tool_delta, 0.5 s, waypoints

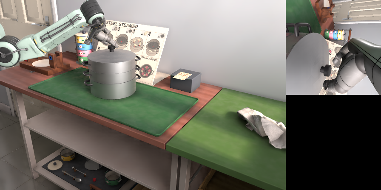R -149 317 1220, 55 67 50, -66 0 75, 37, tips 20 18 148, 20 94 150, 8 53 89, -13 48 80. Camera 558, 0 43 90, 100 -1 0

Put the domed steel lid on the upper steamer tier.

R515519412500500500501t500500500i500500500m500500499r500500499
